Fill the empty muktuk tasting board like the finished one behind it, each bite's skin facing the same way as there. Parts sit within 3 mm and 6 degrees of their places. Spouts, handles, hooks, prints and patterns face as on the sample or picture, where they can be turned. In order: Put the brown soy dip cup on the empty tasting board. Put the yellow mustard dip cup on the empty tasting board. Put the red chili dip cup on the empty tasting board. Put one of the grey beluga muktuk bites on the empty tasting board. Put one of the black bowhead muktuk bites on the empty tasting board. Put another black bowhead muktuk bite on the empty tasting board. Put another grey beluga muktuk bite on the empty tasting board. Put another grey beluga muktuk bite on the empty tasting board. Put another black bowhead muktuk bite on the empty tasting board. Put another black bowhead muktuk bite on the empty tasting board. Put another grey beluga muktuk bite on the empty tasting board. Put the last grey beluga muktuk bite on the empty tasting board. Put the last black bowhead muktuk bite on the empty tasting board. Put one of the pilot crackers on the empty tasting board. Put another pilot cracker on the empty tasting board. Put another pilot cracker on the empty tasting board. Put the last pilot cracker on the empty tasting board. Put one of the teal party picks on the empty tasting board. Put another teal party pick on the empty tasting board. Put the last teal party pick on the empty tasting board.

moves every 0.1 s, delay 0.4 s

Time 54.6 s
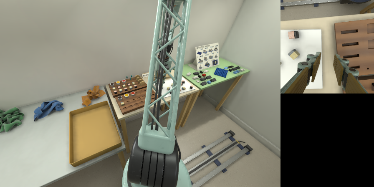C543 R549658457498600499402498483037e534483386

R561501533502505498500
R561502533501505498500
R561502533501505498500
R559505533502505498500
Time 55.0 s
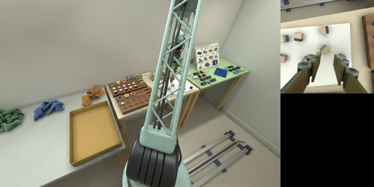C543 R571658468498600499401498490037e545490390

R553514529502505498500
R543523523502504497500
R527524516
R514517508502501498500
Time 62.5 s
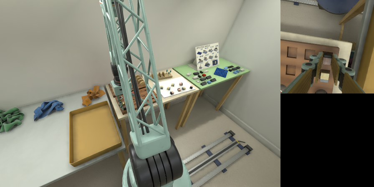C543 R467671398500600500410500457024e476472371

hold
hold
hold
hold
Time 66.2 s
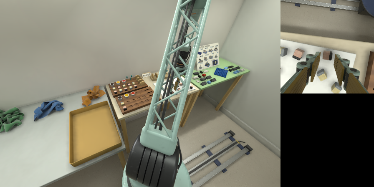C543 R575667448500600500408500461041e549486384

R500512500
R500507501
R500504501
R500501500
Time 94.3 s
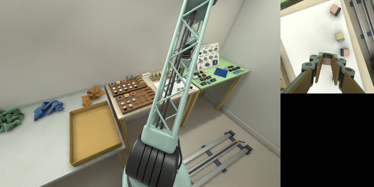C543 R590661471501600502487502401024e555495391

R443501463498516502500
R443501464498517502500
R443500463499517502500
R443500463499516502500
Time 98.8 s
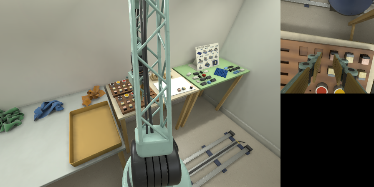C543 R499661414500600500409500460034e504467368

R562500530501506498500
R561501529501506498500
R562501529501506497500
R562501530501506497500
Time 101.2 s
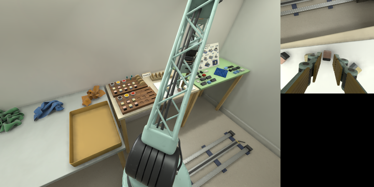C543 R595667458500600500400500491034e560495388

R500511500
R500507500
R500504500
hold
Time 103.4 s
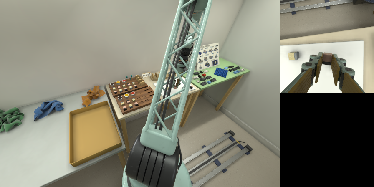C543 R578663453501600501401501485025e549486384

R438501479499494502500
R438500479499493502500
R438500479498493502500
R438500480498493502500
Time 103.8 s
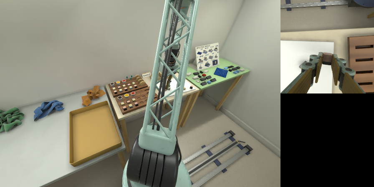C543 R549663444502600501403502475025e530478381

R438500480499494502500
R441501480499494502500
R448505483499495502500
R459508487499496502500
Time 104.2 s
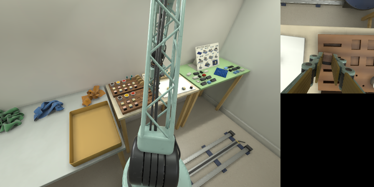C543 R527663437502600501406502467025e518475379

R474511492499497503500
R487511496
R496508499
R499504500
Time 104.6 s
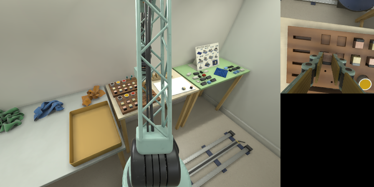C543 R501664429502600501409503459025e500473377

hold
hold
hold
R500503500
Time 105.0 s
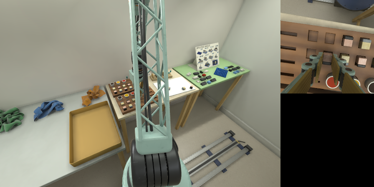C543 R496668427501600500410501457025e499475379

R500506500
R500509500
R500508500
R500507500
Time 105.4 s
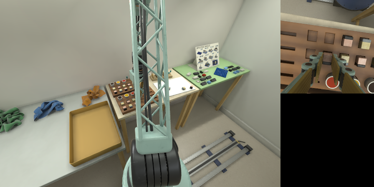C543 R496668427500600500410500457025e499475379

R500505500
R500504500
R500503500500500500508
hold
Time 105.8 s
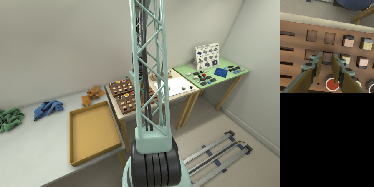C543 R496671427500600500410500457025e499478382

hold
hold
hold
hold
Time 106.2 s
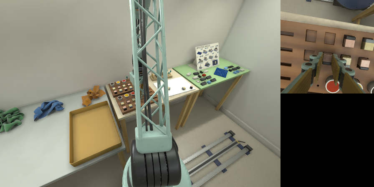C543 R496673427500600500410500457031e499478383

R500495500
R500489500
R502478500
R505471502500502500504
R517474506500508500500
R530484510499514500500
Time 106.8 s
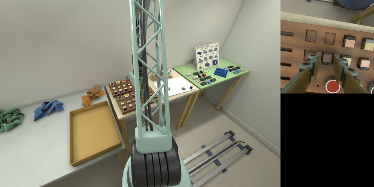C543 R496671427500600500410500457033e499477382

R546494517499520500500
R557498519499525500500
R564501522500528499500
R565501522500529499500
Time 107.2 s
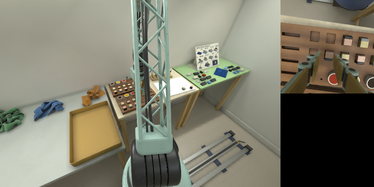C543 R500661429500600501407500464037e504471375

R565500522501529498500
R566500523501529498500
R565500523501528498500
R566500523500529497500
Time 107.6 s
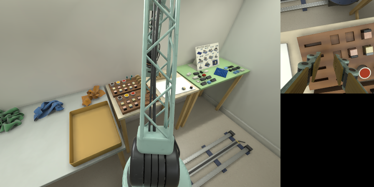C543 R523660436498600499400498498037e520474378

R566501523500529497500
R566501523501529497500
R566501522501529498500
R566501523501529498500
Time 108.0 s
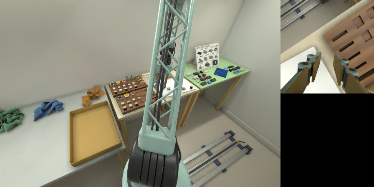C543 R550660445498600500408498538037e536479381

R566501523501529497500
R564502522501528497500
R556508519501525498500
R546516516501520498500
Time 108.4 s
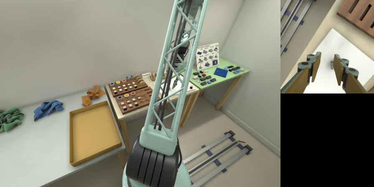C543 R577660454498600499431499572037e551487384

R529519511501513497500
R515515506501507497500
R505508503
hold
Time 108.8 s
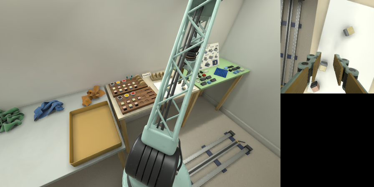C543 R602662461498600499463500593037e565497388

hold
R499500500
hold
R500504500
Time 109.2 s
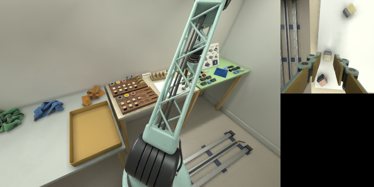C543 R608667463499600499471500596037e567500390

R500508500
R500513500
R500515500
R500514500
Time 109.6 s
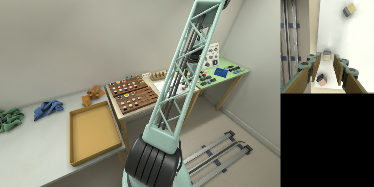C543 R608667463500600500471500596037e567500390

R500512500
R500508500
R500504500
hold
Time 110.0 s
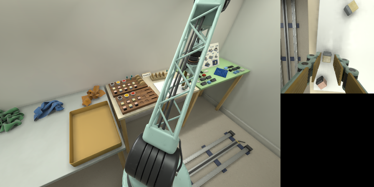C543 R608671463500600500471500596037e568502391

R500500499500500500488
hold
hold
hold
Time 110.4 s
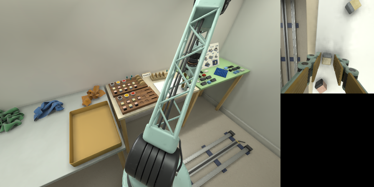C543 R608675463500600500471500596037e568504393

hold
hold
R499496500
R498490500500499500500
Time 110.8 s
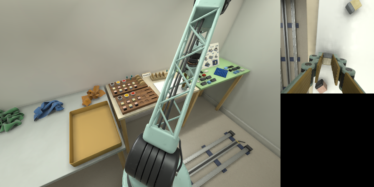C543 R608675463500600500471500596025e569504393

R493479497500497500500
R486471494500493500500
R473472487500487500500
R461480481500482500500
R450491476499477500500
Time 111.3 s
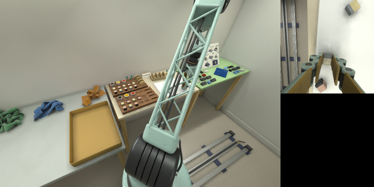C543 R606671463500600500469500595025e567501391

R444496473499474500500
R440500472498472501500
R441500471498472501500
R441501472498472501500
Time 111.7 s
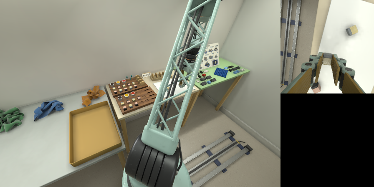C543 R592663456501600501448500585025e557490385

R441500471498472501500
R441500472499473502500
R441500472498473502500
R441501471498473502500
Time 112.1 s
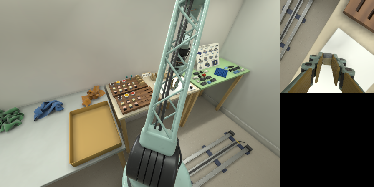C543 R568663445502600501419501559025e543481381

R440501472498472502500
R441500471498472502500
R441500472498472502500
R442501472499473502500
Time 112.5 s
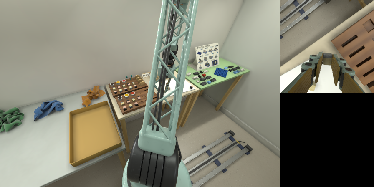C543 R543663434502600501403502523025e529475377

R444501473499474502500
R451506477499477502500
R461510482498482502500
R476513488498489502500
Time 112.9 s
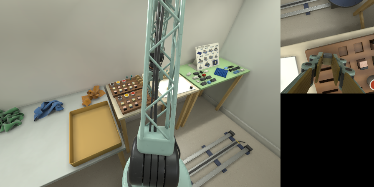C543 R519663423502600501401502484025e514471373

R488512494499494502500
R496508498
hold
hold
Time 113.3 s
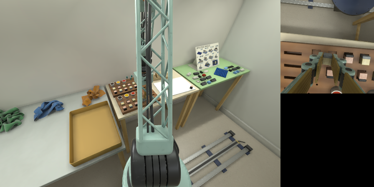C543 R503666415502600501409502459025e503471373

R500500501
hold
hold
R500503500
